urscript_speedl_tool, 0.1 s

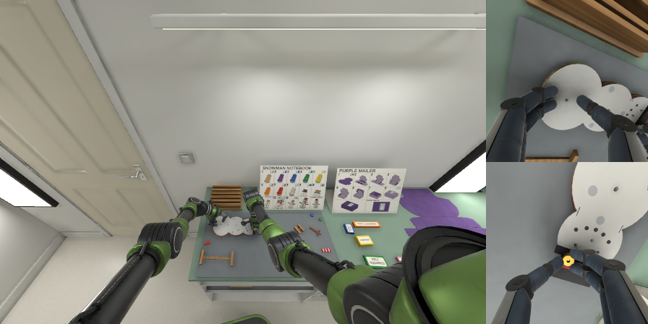R 72 940 449, 1 100 2, -39 -1 92, 8, tips 0 -14 145, 12 13 146, -12 11 146. L -141 940 494, 20 98 5, 95 -21 23, 28, tips 0 23 145, 12 -22 147, -12 -22 147. Base. Camera 1849, 0 68 73, 100 0 0

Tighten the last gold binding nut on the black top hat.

speedl(in_tool([0.003, 0.002, 0.005, -0.01, -0.01, 2.26]), a=5) # right
rq_move(255) # right
set_thumb([0.000, 0.000, 0.000]) # right
set_index([0.000, 0.000, 0.000]) # right
set_middle([0.000, 0.000, 0.000]) # right
speedl(in_tool([0.000, 0.000, 0.000, 0.00, 0.00, 0.00]), a=5) # left
rq_move(192) # left
set_thumb([0.000, 0.000, 0.000]) # left
set_index([0.000, 0.000, 0.000]) # left
set_middle([0.000, 0.000, 0.000]) # left
set_base([0.000, 0.000, 0.00])
